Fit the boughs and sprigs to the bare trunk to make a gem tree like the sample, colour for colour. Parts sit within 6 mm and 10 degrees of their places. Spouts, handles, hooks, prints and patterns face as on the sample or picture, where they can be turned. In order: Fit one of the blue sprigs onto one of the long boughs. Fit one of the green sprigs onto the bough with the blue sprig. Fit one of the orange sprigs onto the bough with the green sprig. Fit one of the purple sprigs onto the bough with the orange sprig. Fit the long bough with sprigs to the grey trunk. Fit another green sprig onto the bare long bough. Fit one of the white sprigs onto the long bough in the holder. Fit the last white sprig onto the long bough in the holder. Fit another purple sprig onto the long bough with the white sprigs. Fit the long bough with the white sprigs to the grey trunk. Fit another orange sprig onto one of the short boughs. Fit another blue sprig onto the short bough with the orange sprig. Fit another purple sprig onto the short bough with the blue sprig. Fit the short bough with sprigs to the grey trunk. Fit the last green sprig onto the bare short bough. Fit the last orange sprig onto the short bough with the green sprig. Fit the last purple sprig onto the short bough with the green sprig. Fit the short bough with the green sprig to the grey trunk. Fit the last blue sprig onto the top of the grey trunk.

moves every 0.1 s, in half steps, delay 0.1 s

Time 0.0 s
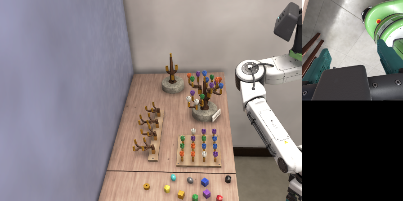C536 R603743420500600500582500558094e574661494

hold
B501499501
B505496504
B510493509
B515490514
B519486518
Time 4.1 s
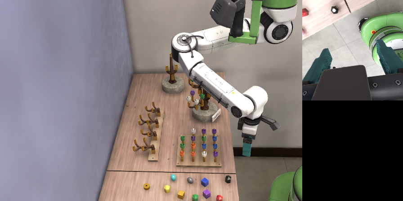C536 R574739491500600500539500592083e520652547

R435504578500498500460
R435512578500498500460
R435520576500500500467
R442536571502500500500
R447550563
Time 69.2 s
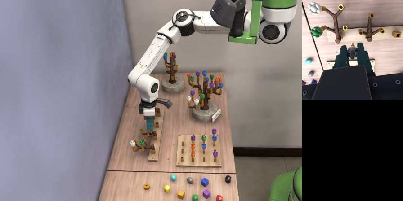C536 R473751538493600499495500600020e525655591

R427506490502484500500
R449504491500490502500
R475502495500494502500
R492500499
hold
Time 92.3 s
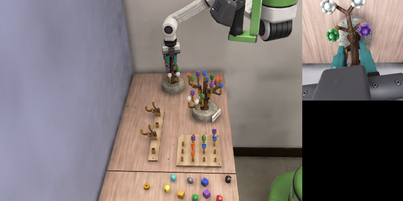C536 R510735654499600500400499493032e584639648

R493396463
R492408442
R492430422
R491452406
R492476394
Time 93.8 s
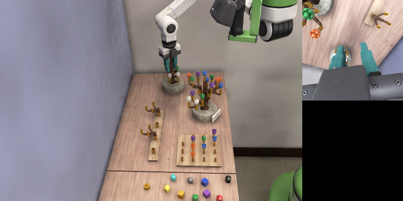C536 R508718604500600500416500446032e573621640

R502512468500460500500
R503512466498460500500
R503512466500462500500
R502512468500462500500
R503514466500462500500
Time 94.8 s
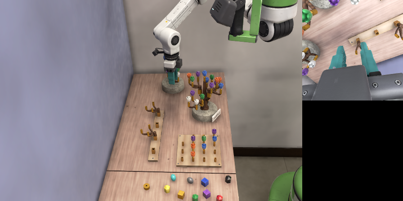C536 R510725588500600500468500405032e563627637

R504514468500462500500
R504514468500462500500
R504516468500460500500
R504516468500460500500
R506514469500462500500
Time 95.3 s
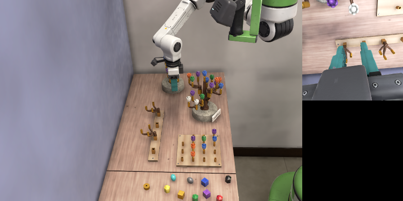C536 R511729580500600500504500400032e558631634

R506514469500462500500
R506516471500462500500
R504516468500462500500
R504516468500462500500
R506516469500462500500
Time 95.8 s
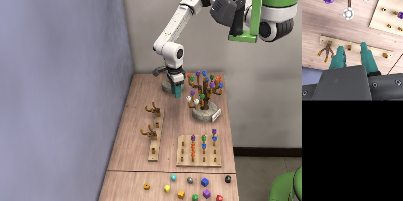C536 R512733571500600500539500408032e553634630

R506516471500462500500
R506514471500462500500
R506514469500462500500
R506516469500462500500
R506516469500460500500
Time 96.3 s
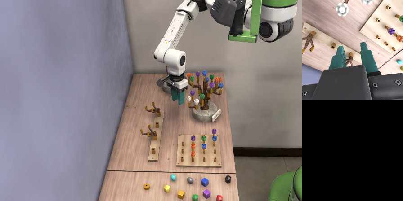C536 R514737563500600501568500427032e547637626

R506516471498460500500
R506516471498462500500
R506518471500462500500
R506516469500462500500
R508516469500462500500
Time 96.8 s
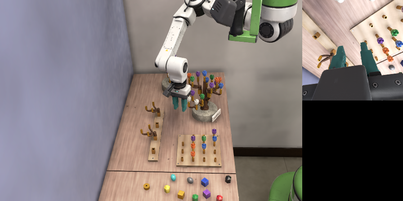C536 R515742555500600500590500456032e542641621

R508516471500462500500
R508516471500462500500
R508516471500462500500
R508518471500462500500
R508518471500462500500
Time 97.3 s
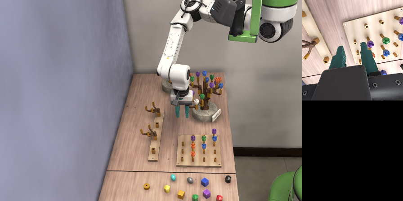C536 R517747547500600500600500493032e537644615

R508516471500462500500
R508516469500462500500
R508518471500460500500
R508518471500460500500
R508516471500462500500
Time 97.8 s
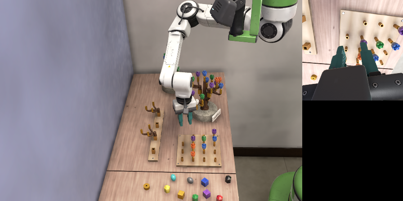C536 R519752540500600501597500526032e532648607

R510516471498462500500
R510516471498462500500
R510518471500462500500
R510518471500462500500
R510518471500462500500
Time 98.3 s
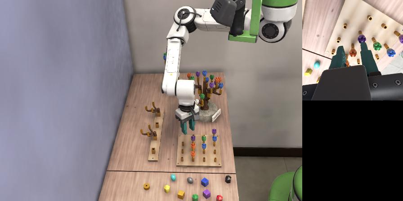C536 R522756532500600500582500558032e528651600

R510516471500462502500
R512516473500464502500
R508510483500478500500
R503502494500492500500
hold
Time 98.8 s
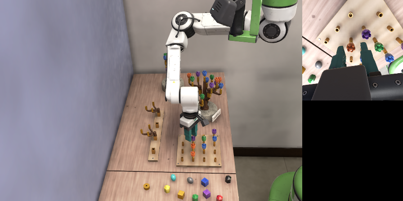C536 R524760527500600500565500576032e526653594

hold
R503506490500486500500
R507512481500472500500
R509514479500472498500
R508510485500480500500
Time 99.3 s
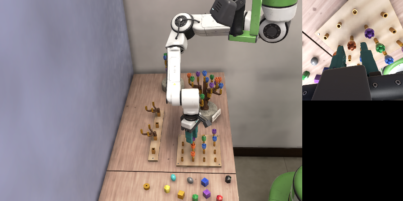C536 R525762524500600500554500584032e525654590

R505504493500490500500
R503500496500496500500
hold
hold
R500524500
R500548500
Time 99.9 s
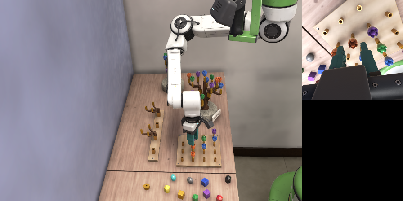C536 R526763523500600500549500587032e524656589

R500548500
R500530500
R500514500
hold
R502500500
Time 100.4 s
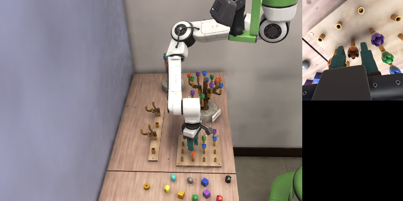C536 R525771523500600500549500587032e525661587

R502500500500500500468
hold
hold
R500498500
hold
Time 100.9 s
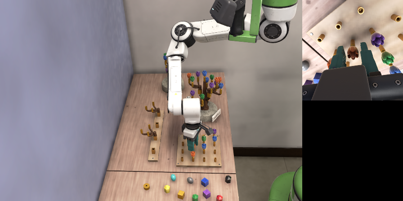C536 R526772523500600500549500587026e525661587

hold
R500496500
R500476500
R500452500
R495434507
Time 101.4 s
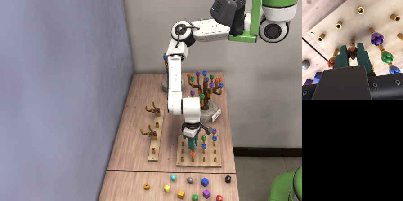C536 R526768523500600500549500587020e524658588

R487428518
R472434541
R459446563500500498500
R447462578
R444474583
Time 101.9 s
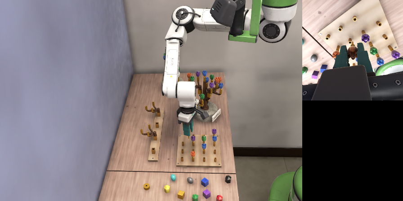C536 R519752533501600500550500587020e529645601

R444484585
R442488585498500498500
R442494585
R442496587
R442498585
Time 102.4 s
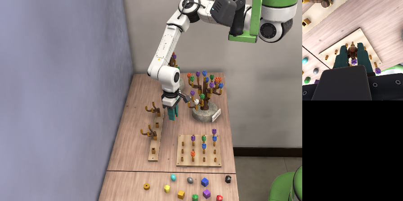C536 R503749555502600499549500587020e538644616

R442500585
R442502585
R442502585500500500500
R444502583
R447502578
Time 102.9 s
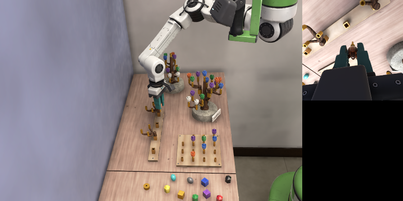C536 R488749578503600499550500587020e543648622

R459502561
R472502543
R485500522
R495500505500500498500
hold
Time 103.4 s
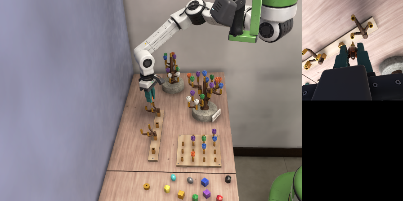C536 R479749590502600499550500587020e543651622

hold
R500516500502500502500
R500530500
R500532498
R500522500
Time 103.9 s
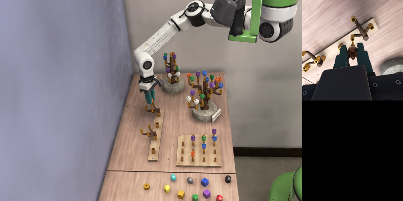C536 R479754590503600500549499587020e542654621

R500522500
R500524498
R500522498
R502518498
hold
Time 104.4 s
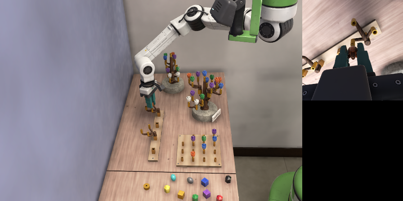C536 R479759589503600500550499587020e542658620

hold
hold
R502502500500500502500
R502498500501500504512
R502496500
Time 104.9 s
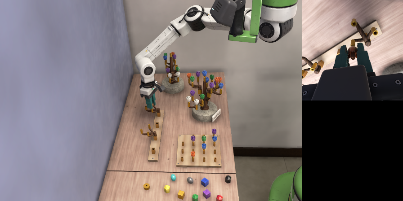C536 R479759589501600500550499587020e542657620

hold
hold
R500496500
R500476500
R502458498
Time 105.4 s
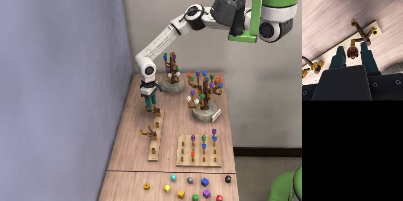C536 R480757589501600500550499587032e542656621

R512454487500498500500
R526466471500494500500
R543480447500490500500
R560494427500488500500
R570504417500486500500
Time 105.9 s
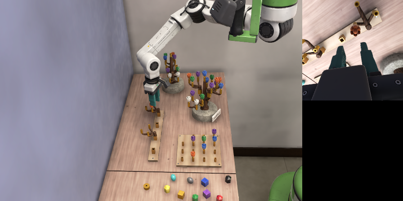C536 R488750579500600501544499590032e543647622

R572510415500486500500e482480481
R570512415500486500500
R572514417500486500500
R572516417498486498500
R572516417498486498500
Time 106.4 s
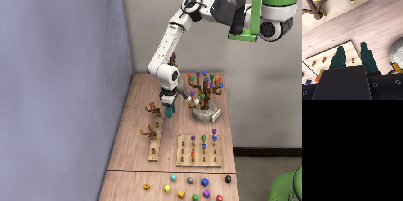C536 R507753557500600501532500595032e537645616

R570518417500486500500
R570520417500486500500
R570520417500486500500
R570520417500486500500
R570520419500486500500
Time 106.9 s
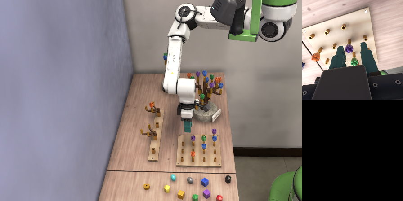C536 R526759535499600501519500598032e529650600

R565518424498488500500
R550514440498490500500
R536510458500492500500
R519504478
hold
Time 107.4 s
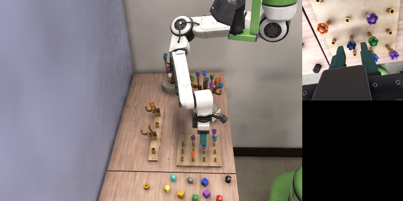C536 R538762521499600500511500599032e524656588

hold
R500500500
R500504500
R500524500
R500546500500500498500
R502546498
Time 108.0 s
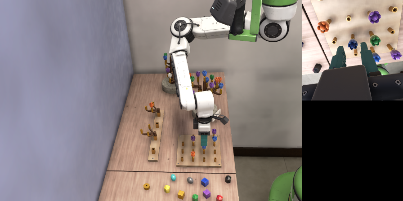C536 R538767521500600500511500599032e524660587

R500532500
R500514500
hold
hold
R502500500500500500468
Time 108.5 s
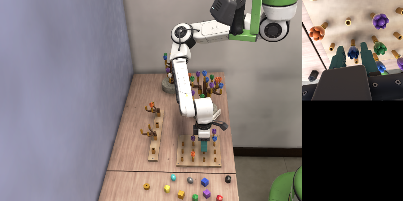C536 R538771521500600500511500599032e524663586

hold
hold
hold
hold
hold
R500494500
